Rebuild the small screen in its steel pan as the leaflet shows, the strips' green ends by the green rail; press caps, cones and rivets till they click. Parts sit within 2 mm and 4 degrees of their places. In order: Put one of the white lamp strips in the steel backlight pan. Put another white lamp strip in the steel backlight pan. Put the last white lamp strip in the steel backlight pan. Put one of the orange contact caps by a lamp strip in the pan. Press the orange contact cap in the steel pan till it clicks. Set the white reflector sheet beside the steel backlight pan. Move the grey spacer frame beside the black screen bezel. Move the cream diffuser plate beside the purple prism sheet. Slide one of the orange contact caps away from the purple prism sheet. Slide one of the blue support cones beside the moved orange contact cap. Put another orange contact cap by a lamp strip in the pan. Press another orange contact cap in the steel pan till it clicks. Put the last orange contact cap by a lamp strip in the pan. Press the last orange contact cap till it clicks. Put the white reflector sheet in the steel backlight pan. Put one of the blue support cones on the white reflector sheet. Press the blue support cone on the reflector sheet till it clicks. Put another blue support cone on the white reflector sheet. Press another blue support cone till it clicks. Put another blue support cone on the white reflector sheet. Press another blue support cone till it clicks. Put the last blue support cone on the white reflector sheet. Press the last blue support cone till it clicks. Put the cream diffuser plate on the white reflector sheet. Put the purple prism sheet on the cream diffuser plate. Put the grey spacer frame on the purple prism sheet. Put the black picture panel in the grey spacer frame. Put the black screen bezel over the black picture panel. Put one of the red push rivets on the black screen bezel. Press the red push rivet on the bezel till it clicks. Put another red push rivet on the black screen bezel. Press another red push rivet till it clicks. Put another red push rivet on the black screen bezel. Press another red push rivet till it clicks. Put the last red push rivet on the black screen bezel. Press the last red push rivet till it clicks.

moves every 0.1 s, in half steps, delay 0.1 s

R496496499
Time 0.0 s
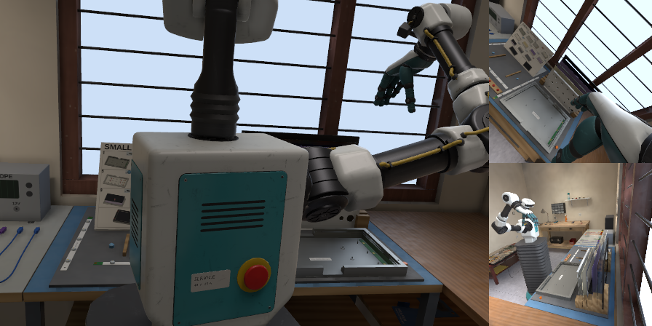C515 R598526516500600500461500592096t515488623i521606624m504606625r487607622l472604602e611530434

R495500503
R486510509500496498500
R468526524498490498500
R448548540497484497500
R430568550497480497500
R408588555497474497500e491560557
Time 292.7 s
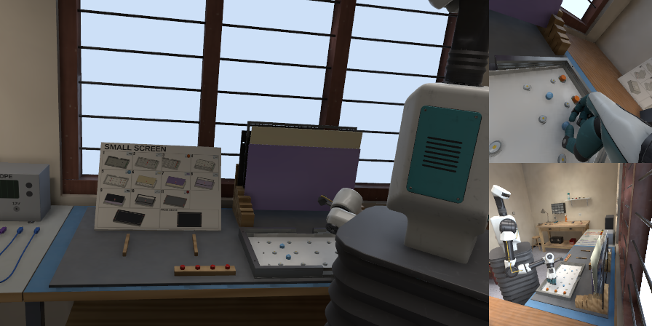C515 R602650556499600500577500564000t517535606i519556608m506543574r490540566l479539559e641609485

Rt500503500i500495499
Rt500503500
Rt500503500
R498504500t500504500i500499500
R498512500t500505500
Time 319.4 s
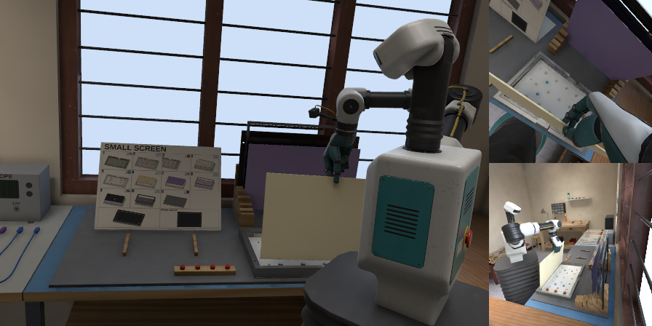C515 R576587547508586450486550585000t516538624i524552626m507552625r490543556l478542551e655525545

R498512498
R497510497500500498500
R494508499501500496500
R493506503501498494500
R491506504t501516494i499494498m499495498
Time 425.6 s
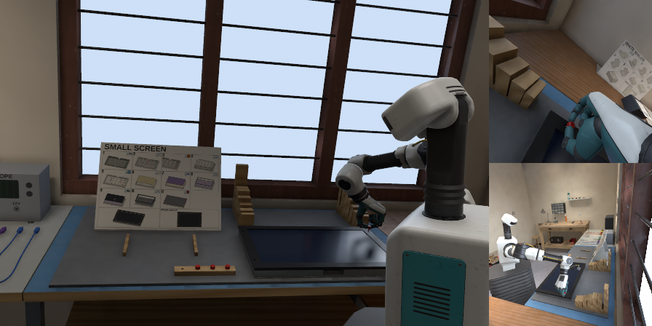C515 R624643595505600501598495517002t517533607i518557608m506544565r490542558l478541552e643560536

hold
hold
R503496497
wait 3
R504496499
R508496500
hold
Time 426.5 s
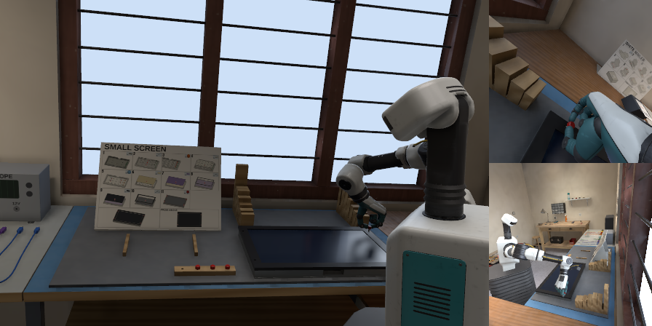C515 R625643595505600501598495517002t517533607i518557608m506544565r490542558l478541552e644560536

hold
R500500498
R500504498
R501506496
R501504496
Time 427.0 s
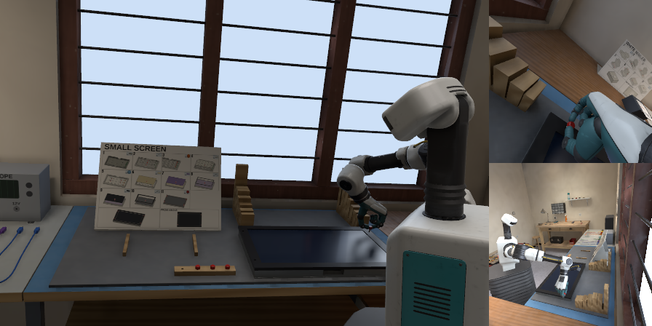C515 R625644596505600501598495517002t517533607i518557608m506544565r490542558l478541552e644561536

hold
hold
hold
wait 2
R501502496t500505498i502492495
R501504496i501493496
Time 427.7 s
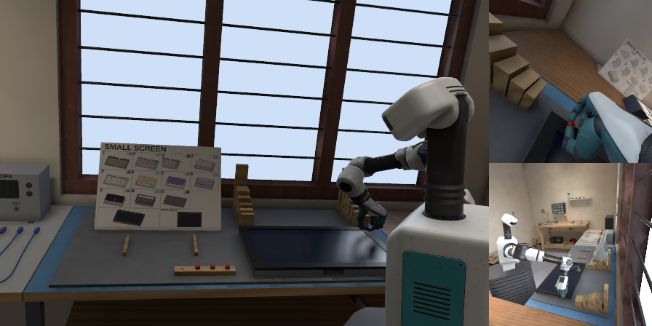C515 R625645596505600501598495517002t517533607i518557608m506544565r490542558l478541552e643561536

R501504496t500502500i500498499
R500498498t500499500i500501500
Rt500496501i500504500
Rt500496500i500504500
hold
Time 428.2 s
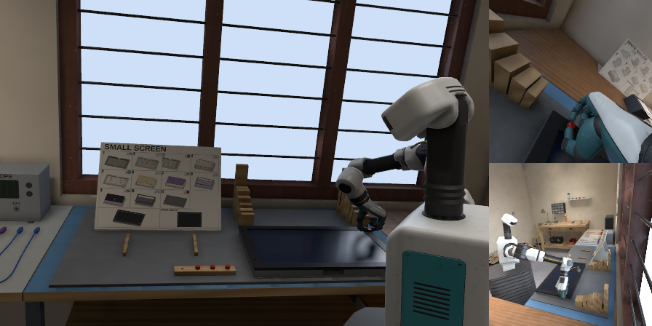C515 R625646596505600501598495517006t517530608i518559608m506544565r490542558l478541552e643561536

Rt500500499i499503500m500500502r500499502l500499501
Rt500502499m500499505r500500503
R499494496m500500506r500500504l501498503
R499486494m500500506r500500504l501498503
R500478492t500505500i501494500m500500505r500499505l501499506
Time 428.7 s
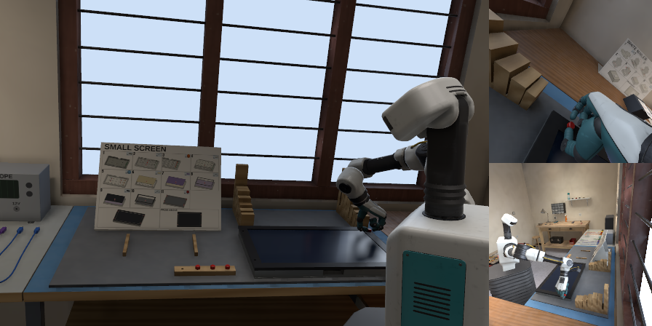C515 R625646596505600501598495517008t517530607i518563609m506544570r490542561l478540555e643561536

R502480492i501494499r500499504
Rt500504500i501494499
Rt500502500i500494500
Ri500495500
Rt500502500i501495500
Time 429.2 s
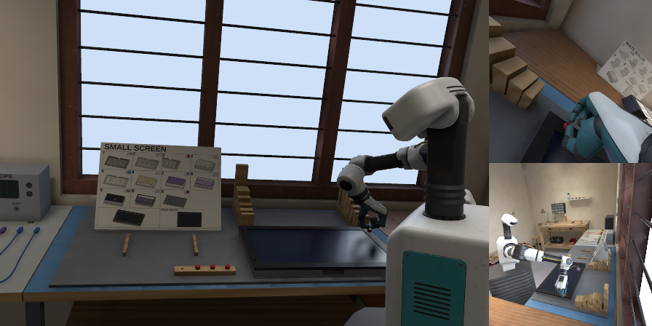C515 R625643595505600501598495517000t517536607i519555608m506543574r490540566l479539560e645561536

Rt500503500
Rt500503500
Rt500504500
R501504496t500505500
R501512496t500502498i500498498
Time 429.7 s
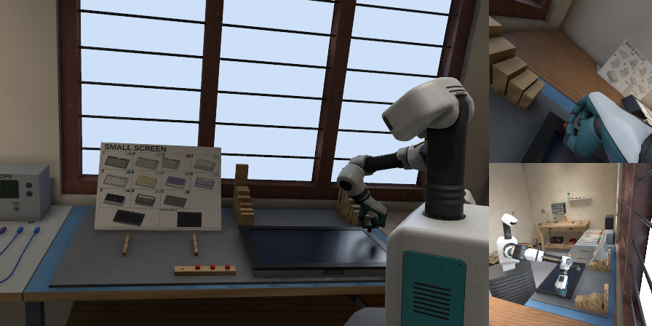C515 R625643595505600501598495517000t517539607i519552608m506543574r490540566l479539560e645561536

R501514496t501503497i501496497m500500497r500500497l500500497
R501516496t502508495i502490495
R503516497t503515491i503485491m500500497r500500497
R502518498t503519489i503483489m500500497r500500497l501501497
Ri504483489m500500497r500500497
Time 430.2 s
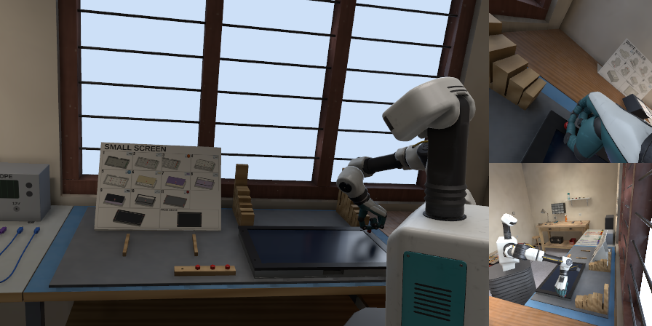C515 R625645595505600502598495517000t517540605i520550606m506543571r490540563l479539557e643561536

Rm500500497r500500497l501501498
Rm500500497r500500497l500500498
Rm500500497l500500498
Rm500500497r500501497l500500498
R503512497m500500497l500501498
R503500497m500501498
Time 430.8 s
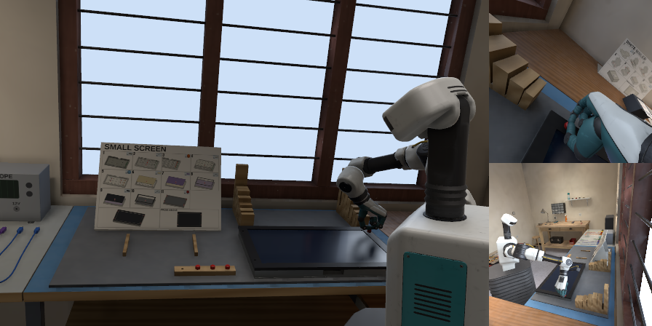C515 R625645595505600502598495517000t517540605i520550606m507544566r490541558l479540553e643561536

R503488497t503516490i503486490l500501500
R501476496t502506497i501497496m500500504r500499502l500499501
R496466489500504500500t501494501i499510500m500499505r500499506l500499504
R486464479500508500500t500488501i498515501m500499508l500498507
R478468469500514500500
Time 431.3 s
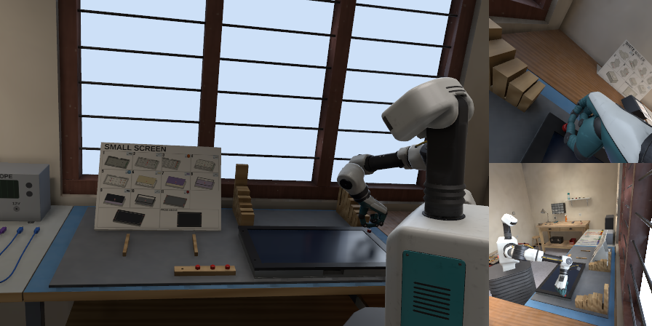C515 R625642595504600501599495517000t518540605i519552606m507544567r491540559l478540553e645561535

R471476463500518500500m499500505r500500502
R473482465500518502500t500498500r500500502l501500502
R480488471500514502500
R488490481500510500500r500500502
hold
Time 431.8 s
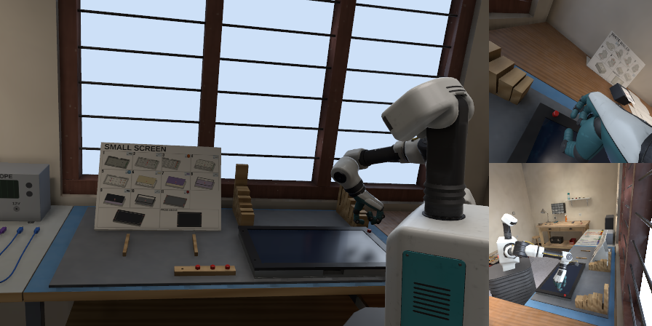C515 R619637588504600501600496504010t517529607i518565608m506543574r491540564l479539559e642556535

R499496496
hold
R501496496
B501500500
B506504505
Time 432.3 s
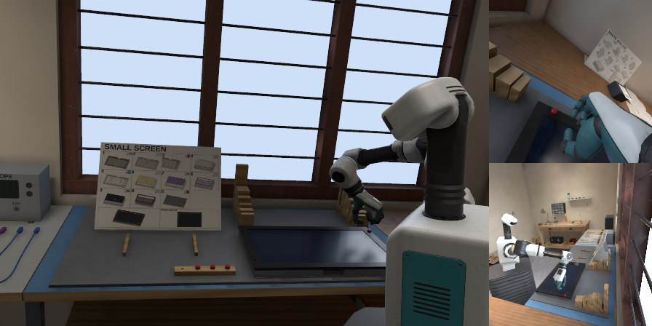C515 R618636587504600500600496501010t517529606i518565608m506543574r491540566l479539560e641555535

B514512515
R495496497500500500500 B525521526
B534528534
B540533541
B543536544
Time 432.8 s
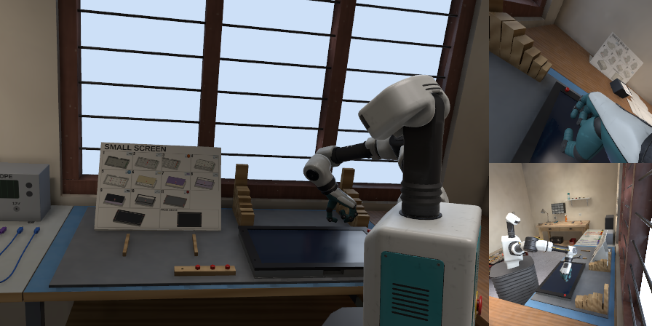C515 R590636586504600501599496509010t517529606i518565608m506543574r491540566l479539560e621555536

B544536545
B540534542
B535530537
B528523529
B519515520
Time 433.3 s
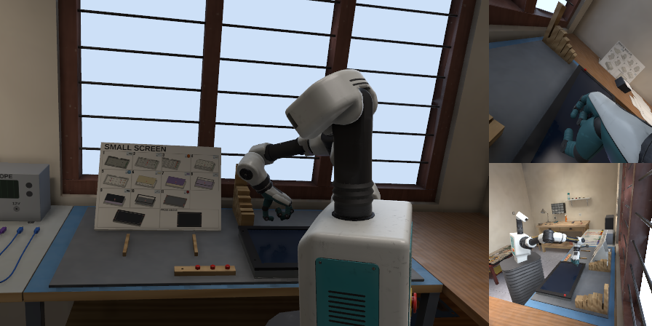C515 R537636579504600501597496524010t517529606i518565608m506543574r491540566l479539560e576556534

hold
hold
hold
hold
hold
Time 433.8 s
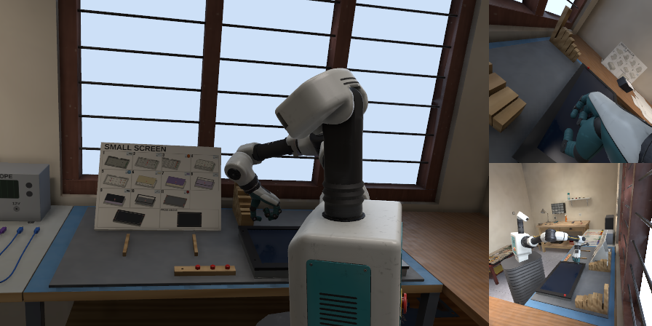C515 R531636577503600501596497526010t517529606i518565608m506543574r491540566l479539560e566556533

hold
hold
hold
hold
R494498482500506500500
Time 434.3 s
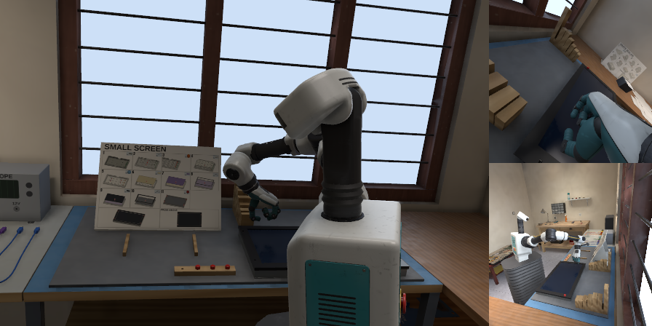C515 R530636577504600501596496526010t517529606i518565608m506543574r491540566l479539560e565556533

R485500464500514500500
R474504443500524500500
R467506429500530502500
R462508420502536502500
R461508416499538504500
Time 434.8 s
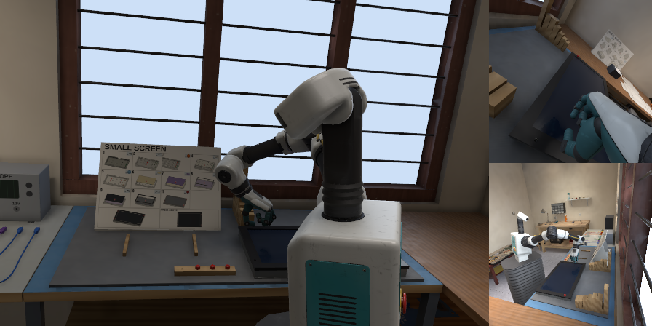C515 R524638565504600501600496509010t517529606i518565608m506543574r491540566l479539560e559553532

R462508414499538504500
R460508413499538504500
R459510415500538502500
R459510415500538502500
R459508415499538504500
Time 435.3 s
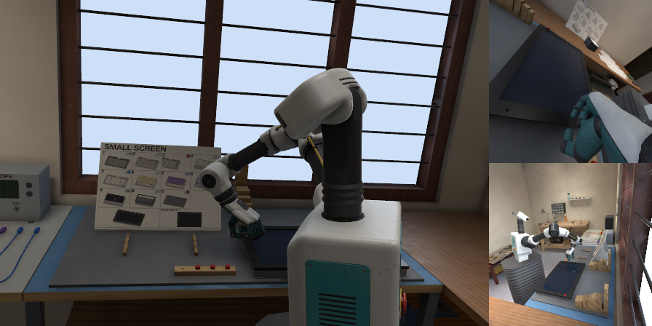C515 R514641545503600501597498476010t517529606i518565608m506543574r491540566l479539560e548549529

R462508414499538504500
R461510416499538504500
R464512420499536504500
R471516438499528504500
R480518459497518503500
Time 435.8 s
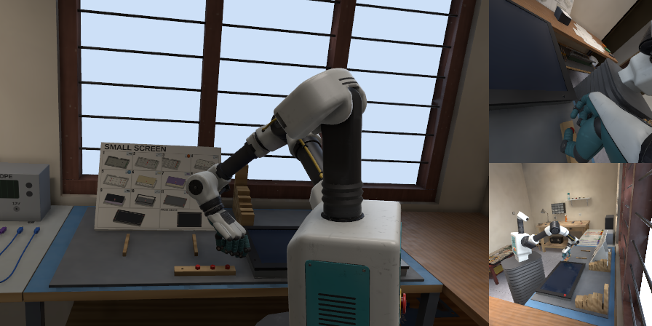C515 R504644524501600501585500447010t517529606i518565608m506543574r491540566l479539560e539546525

R491512477
R498502491500504502500
hold
hold
hold
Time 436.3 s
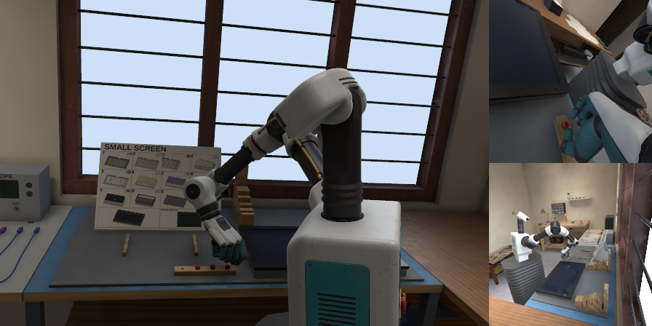C515 R502647521500600500582500442010t517529606i518565608m506543574r491540566l479539560e536547524

hold
hold
R500498498
hold
hold
R500496498
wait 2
R504508499
R507518497
R507524497
R502518498
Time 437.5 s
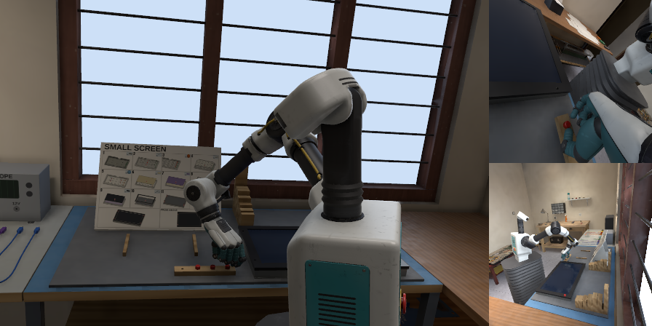C515 R503649521500600500582500442010t517529606i518565608m506543574r491540566l479539560e536548525

R500510498
hold
hold
Rt500505500i500496501
hold
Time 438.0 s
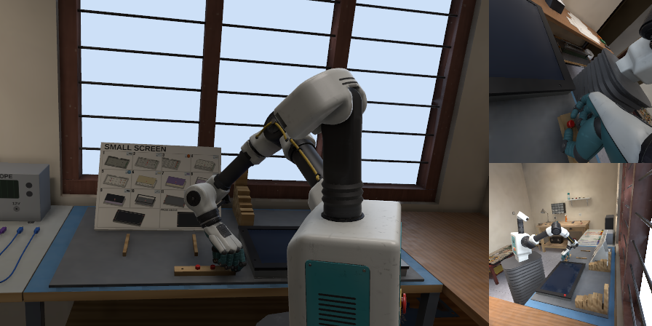C515 R503652521500600500582500442010t517529606i518565607m506543574r491540566l479539560e535549525

Ri500495501
Ri500495500
Rt500499500i500495500
Rt500496500i500495500
Rt500500499i500498499
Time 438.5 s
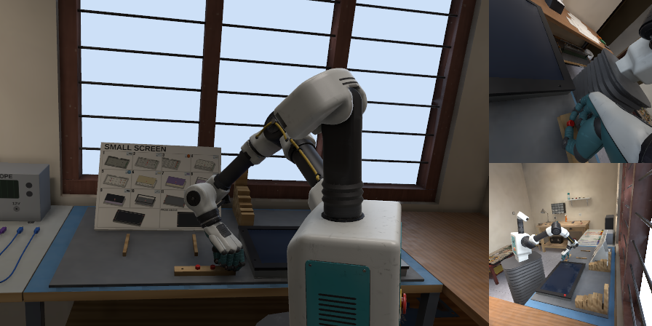C515 R503652521500600500582500442004t517533607i518559608m506543574r491540566l479539560e535549525

Rt501505497i501496497m500500498r499500498l500500498
Rt501509496i501493496m501500497r500500497
Rm501500497l501500497
Rm500500497r500500497
Rm500500497r500500497l501501497
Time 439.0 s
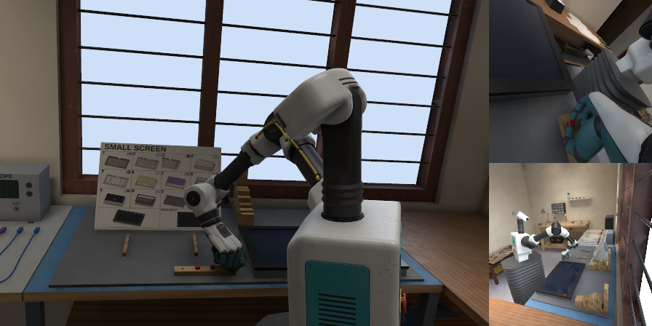C515 R503652521500600500582500442002t518534606i518558607m507543571r491540563l479539557e535549525

Rm500500497
Rm500500497r500500497l500500498
R500490498m500500497l500500498
R500478498m500500497r500501497l500500498
R512464501500504500500
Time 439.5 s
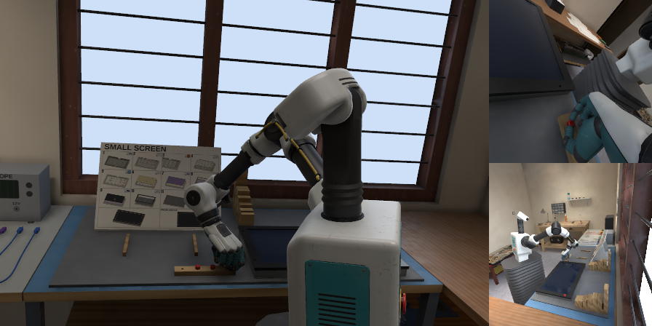C515 R503652521500600500582500442002t518534606i518558607m507543566r491540559l479539554e535549525

R529456507498510500500m500501498l500501498
R557456513497520497500
R580462520497530495500m500501499r499501499
R584478521497532495500
R566494515497526495500m500501499r499501499l500501499
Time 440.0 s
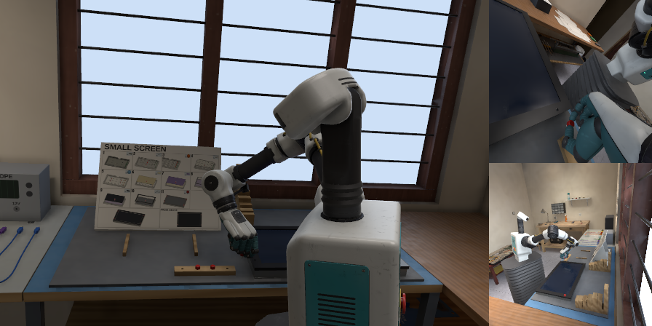C515 R515642525501600498571498430002t518534606i518558607m507544563r490541557l479541551e554551531

R541504507497516495500
hold
R505498497500502498500
hold
hold
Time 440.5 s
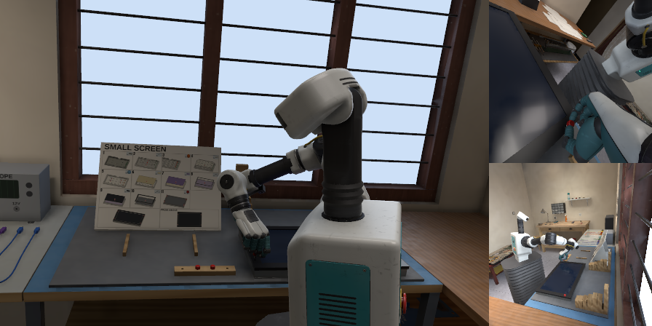C515 R522643526503600496564495423003t518534606i518558607m507545563r490542556l478542551e570562535

hold
hold
R500498498
R500500498
R500502498
R502504498
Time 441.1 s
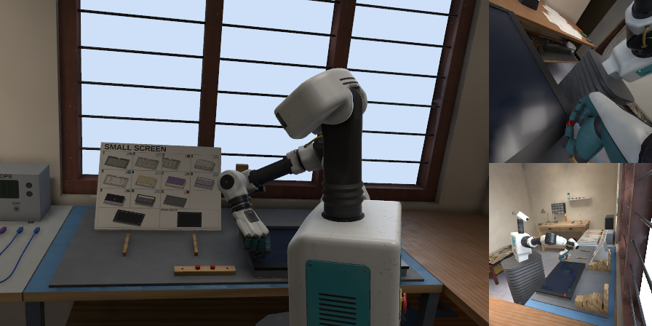C515 R522643526503600496564495423003t518534606i518558607m507545563r490542556l478542551e570563535

R502506498
R500508498
R500504498
hold
hold
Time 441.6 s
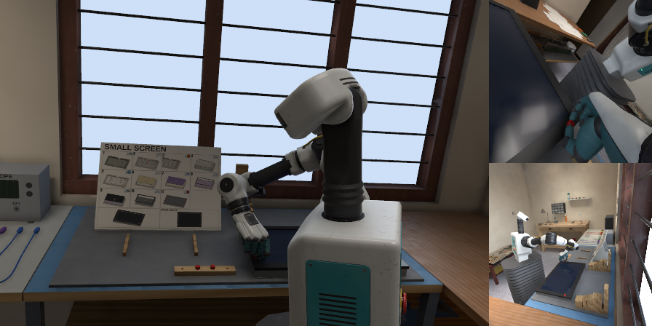C515 R522645526503600496564495423003t518534606i518558607m507545563r490542556l478542551e569563535

hold
hold
R500502498t501510495i503487493m500500501r500501501l500500501
R500506498i503488493
Rt500504498i501496498r500501500
